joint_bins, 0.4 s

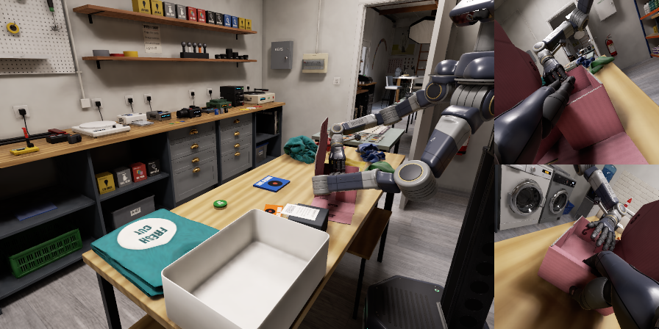R joints 47 60 -97 68 114 -69 -81, 440 -124 834, -18 17 -97, -5 98 18, 4, tips 16 45 123, 22 64 124, 4 64 124, -12 64 120, -28 64 109. L joints 45 47 -88 56 123 -74 -95, 431 73 816, -21 -49 -85, -2 87 -49, 28, tips 52 -105 74, 27 -143 97, 4 -153 102, -18 -145 97, -40 -123 85. Torso joints 615. Base. Camera 384 1221 1336, 36 -87 -33, -93 -38 -1

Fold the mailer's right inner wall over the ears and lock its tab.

126 121 129 118 128 127 118 0 127 124 131 128 130 129 128 129 129 128 127 128 128 128 128 127 128 128 127 128 128 128 76 129 129 128 128 128 128 128 128 128 128 128 128 128 128 128 128 128 128 128
